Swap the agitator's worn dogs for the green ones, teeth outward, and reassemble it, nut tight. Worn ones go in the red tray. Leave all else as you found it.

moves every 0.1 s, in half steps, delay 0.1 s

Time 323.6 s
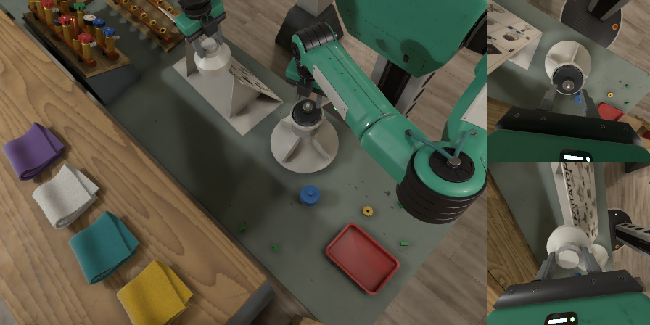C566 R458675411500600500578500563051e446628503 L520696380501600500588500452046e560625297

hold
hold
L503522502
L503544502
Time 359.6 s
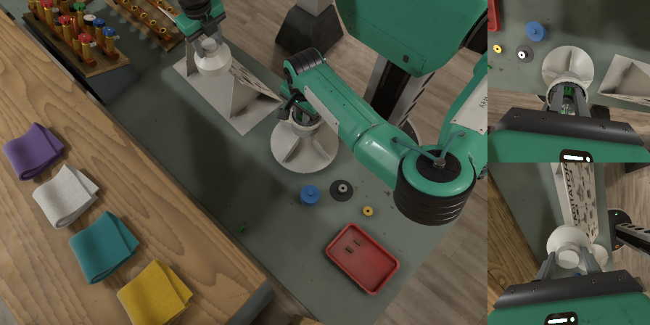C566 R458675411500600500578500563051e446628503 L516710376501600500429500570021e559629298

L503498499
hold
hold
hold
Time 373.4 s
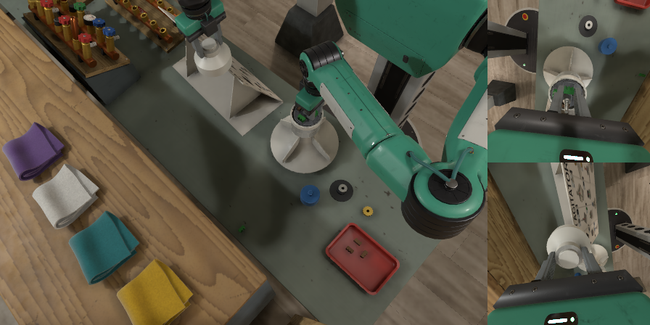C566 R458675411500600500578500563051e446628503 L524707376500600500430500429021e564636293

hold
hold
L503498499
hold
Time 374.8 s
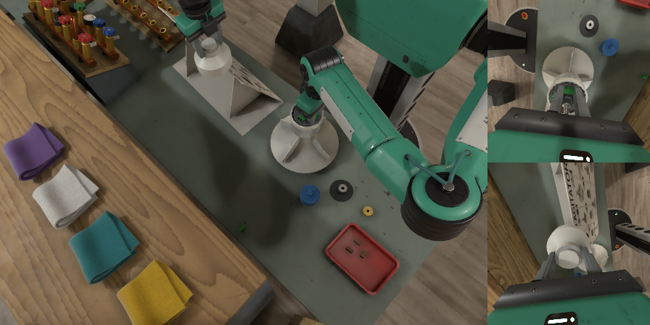C566 R458675411500600500578500563051e446628503 L525709376500600500431500428021e564637293

L503492499
hold
hold
hold
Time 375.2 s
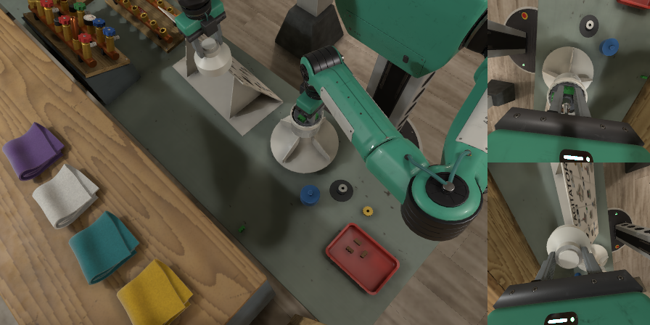C566 R458675411500600500578500563051e446628503 L525709376500600500431500428021e564637293

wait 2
L504502500
L504504500
L503506499500498500500
L503508499
hold
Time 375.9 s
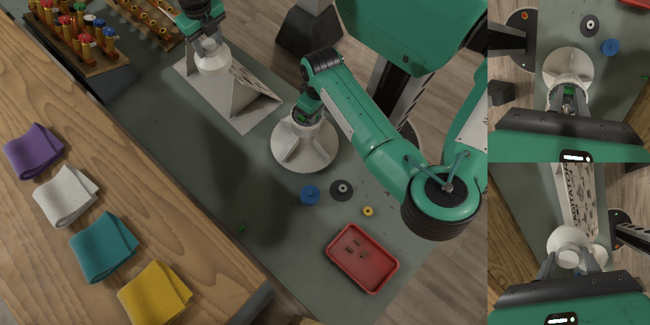C566 R458675411500600500578500563051e446628503 L525710376500600500431500428021e564638293

L503498499
hold
hold
hold
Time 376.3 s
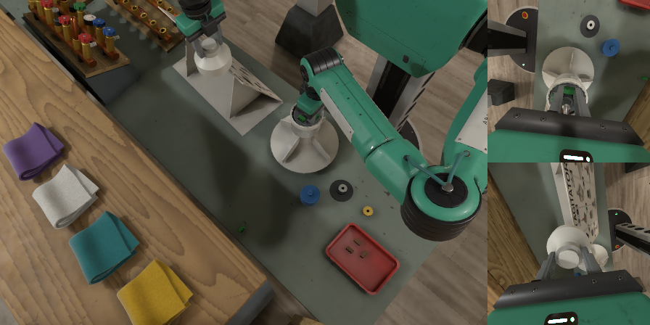C566 R458676411500600500578500563051e446628503 L525710376501600500431500427021e564638293

hold
hold
L503498499500500500514
L503498499500500500512
hold
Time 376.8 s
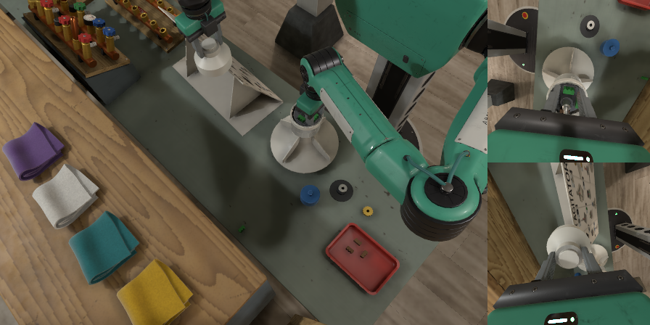C566 R458675411500600500578500563051e446628503 L525710376501600500431500427035e564638293

hold
L502488501
L501470503
L491462511
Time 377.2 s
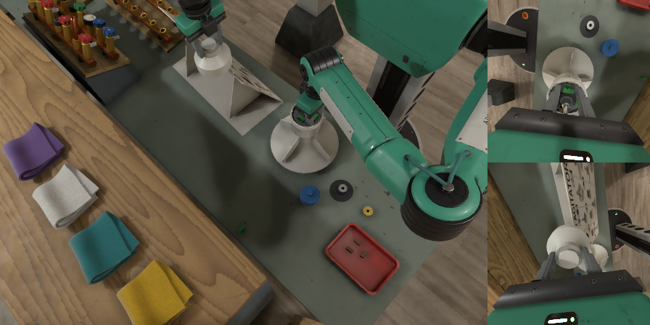C566 R458675411500600500578500563051e446628503 L525708376501600500431500427033e564638293

L476470525499500502504
L466482535
L462490537
L472500529500500500497
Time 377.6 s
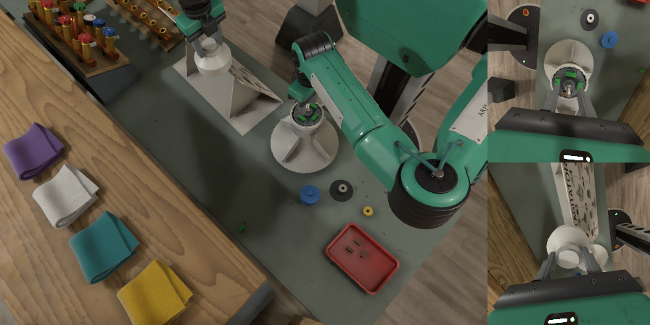C566 R458675411500600500578500563051e446628503 L519703381500600500431500427037e559634297

L487512516
L497516505
hold
hold
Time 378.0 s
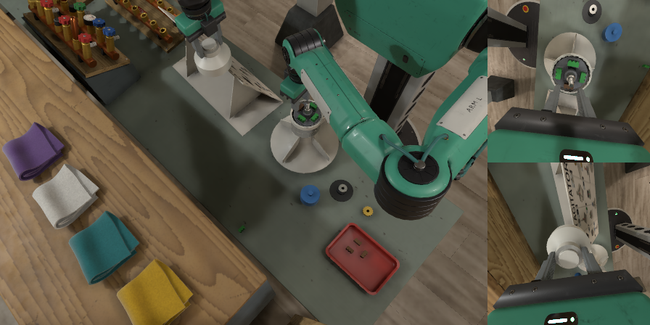C566 R458675411500600500578500563051e446628503 L515705385500600500431500427034e554636301

hold
hold
hold
hold
L503510499
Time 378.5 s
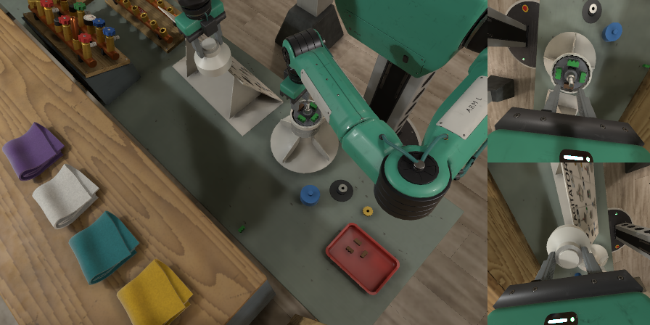C566 R458675411500600500578500563051e446628503 L515705385500600500431500427034e554636301

L502520501
L503522502
L503518502500500500466
L503510499
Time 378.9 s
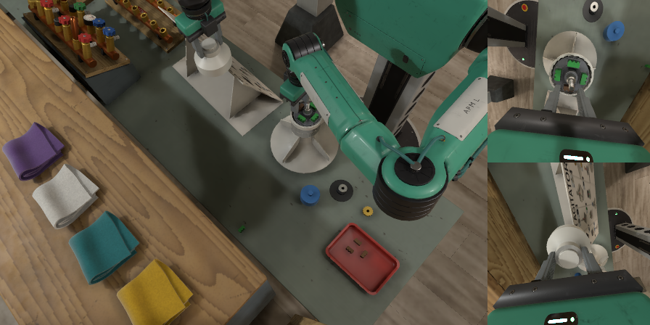C566 R458675411500600500578500563051e446628503 L515708385500600500431500427034e553638301

hold
hold
L503498499
L503476499
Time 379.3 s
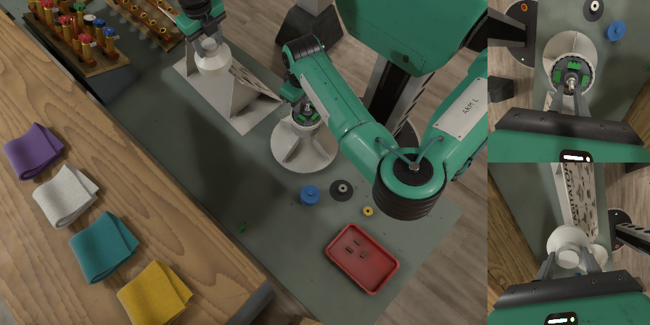C566 R458675411500600500578500563051e446628503 L515709385500600500431500427021e553639301

L503446499
L503424499
L504418498
L508428488
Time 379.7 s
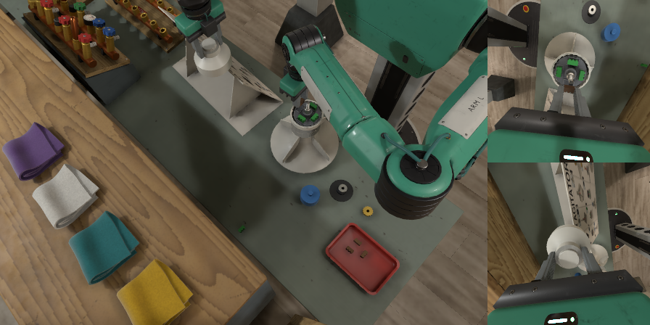C566 R458675411500600500578500563051e446628503 L515700385500600500431500427021e554633301

L515444474
L528470446e552482460
L540496423e575496444
L545522408
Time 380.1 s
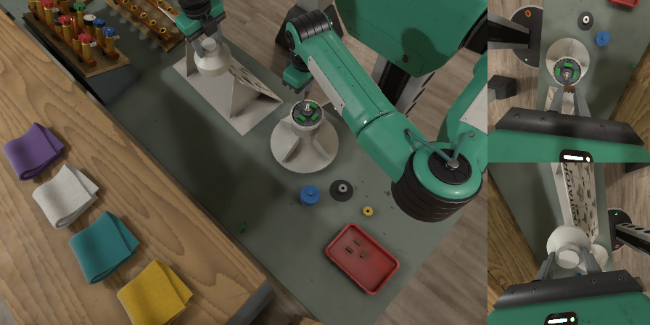C566 R458675411500600500578500563051e446628503 L518688379500600500431500427021e561627296

L548542404
L548556404
L545560408
L545562408
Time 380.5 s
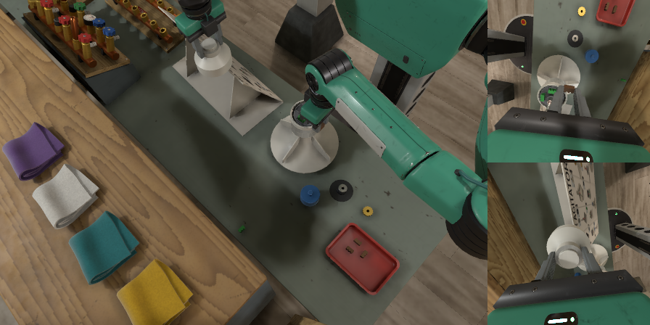C566 R458675411500600500578500563051e446628503 L527696358500600500431500427021e581632283

L545562408
L547562409e604528472
L547562409
L545562408
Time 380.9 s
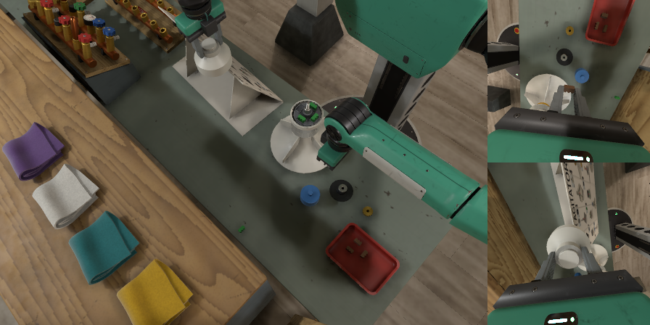C566 R458675411500600500578500563051e446628503 L536710338500600500431500427021e603641275

L545562408500500500500
L544560407
L545562408
L545562408e571512505
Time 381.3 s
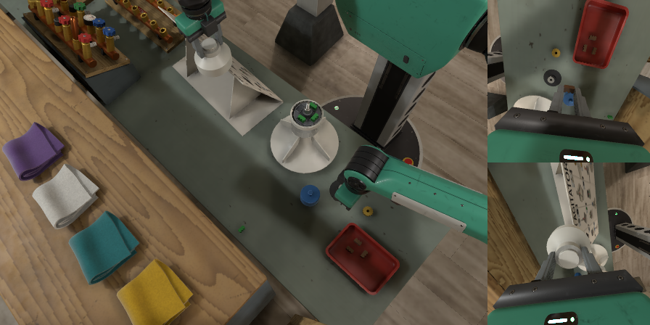C566 R458675411500600500578500563051e446628503 L545724318500600500431500428021e624647273

L544562407
L544560407
L543560411
L539554421
